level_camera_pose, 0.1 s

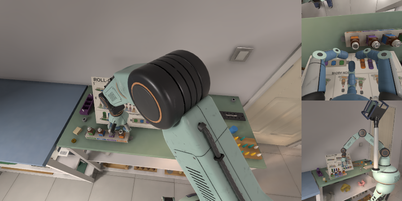R -152 648 331, 0 100 0, -77 0 64, 21, tips 0 -18 133, 16 9 132, -16 9 133. Base. Camera 1562, 0 78 62, 100 0 0
R462662333500600500423500564021t500500500i500500500m500500500 B500500500

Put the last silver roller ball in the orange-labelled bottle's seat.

R475662333501600500426501568021
